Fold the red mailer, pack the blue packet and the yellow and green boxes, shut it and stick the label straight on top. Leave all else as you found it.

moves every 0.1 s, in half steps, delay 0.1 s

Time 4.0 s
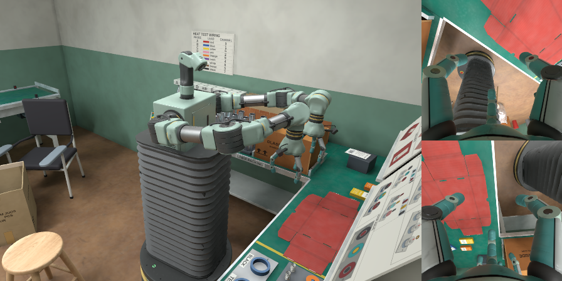C525 R580645494499600501468499595096t500440647i546527647m454527647e515596462 L613646532493599489553494415096t500561647i547473647m454473647e594604606

Rt500508500i497498500m503498500 Lt500491499i490506495m510506495
R501494502t500508500m502499500 Lt500492500i490506491m510506491
Rt500502500i491495499m509495499 L496496498499498498500t500492500i489506487m511506487
Rt500502500i499499500m501499500 Lt500489495i496502494m504502494
Rt500507499i493496499m507496499 Lt500488492i497502495m503502495
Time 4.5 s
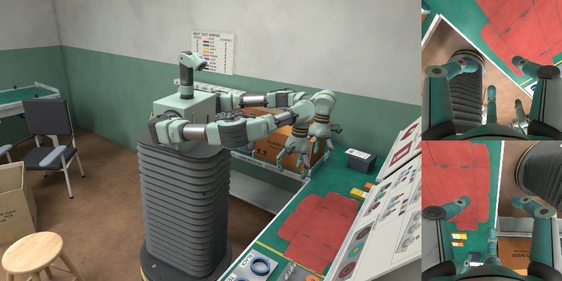C525 R584644495500600500459500591078t500449647i539522646m461523646e519594468 L616646529495599488563493423061t500547647i529483636m471483636e593604600

Rt500503500i503502500m497502500 L498498501t500488489i499501497m501501497
Lt500494493
R494496502 L497494502
Rt500499500 Lt500499497
L496494501t500498499i498501499m502501499
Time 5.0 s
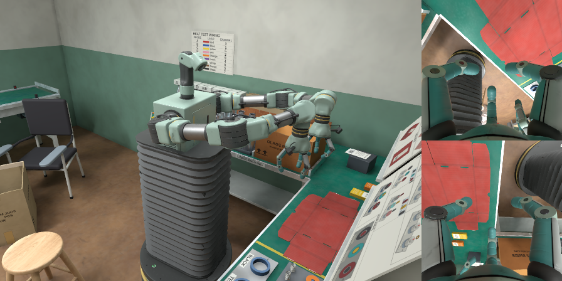C525 R584644495500600500459500591079t500453647i541524646m459524646e519594467 L616646529495599487564493423049t500534635i528484632m472484632e593604600

Lt500497501i494503498m506503498
L496496501t500499499i500500501m500500501
Li502499501m498499501
hold
hold
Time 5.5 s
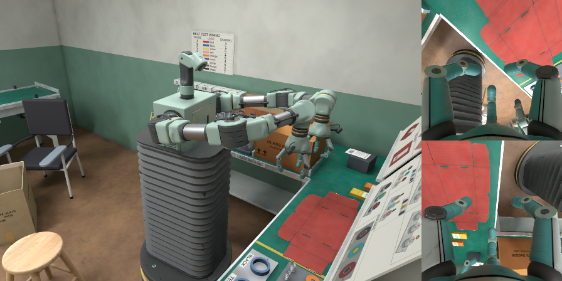C525 R584644495500600500459500591080t500452647i541524646m459524646e519594467 L616645529495599487564493423046t500532633i527485633m473485633e593604600

B502500500
B510501499
B520503497
B530505495
B538505494
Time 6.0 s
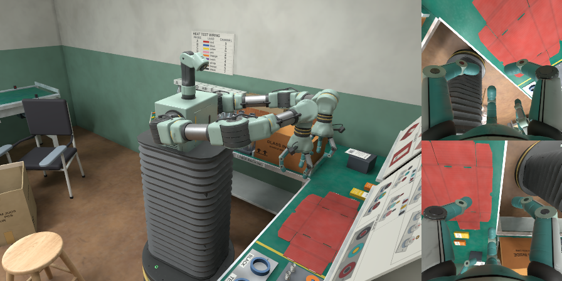C525 R589644492500600500460500592080t500452647i541524646m459524646e525594465 L622645525495599487563493423047t500532633i528484633m473484633e600604596

R502500499 B544506493
B546506493
B545506493
B542506494
B536505495
